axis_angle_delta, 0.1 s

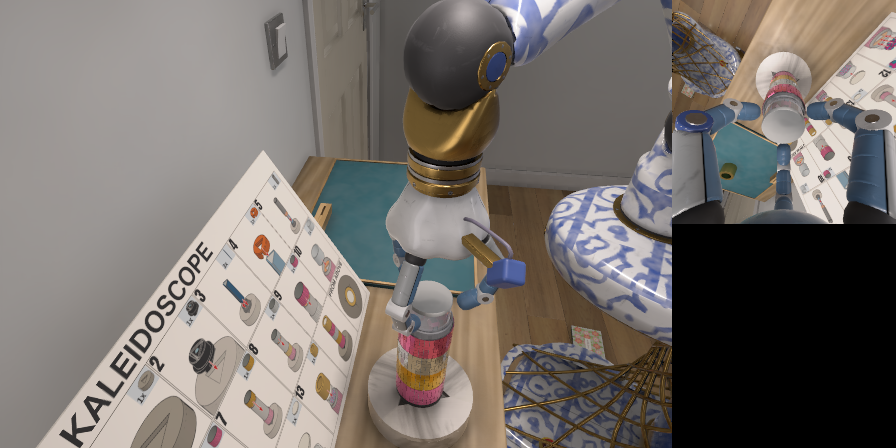R 274 506 1019, 0 1 -100, 88 48 0, 58, tips 0 -37 139, 32 18 138, -32 18 139. Base. Camera 158 806 1364, 49 -63 -61, -81 -58 -5

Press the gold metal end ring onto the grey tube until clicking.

position: 0.0 0.0 0.6; gripper: 6.1; thumb: 0.0 -0.3 0.3; index: 0.2 0.3 0.4; middle: -0.2 0.2 0.4
base: 0.0 0.0 0.0
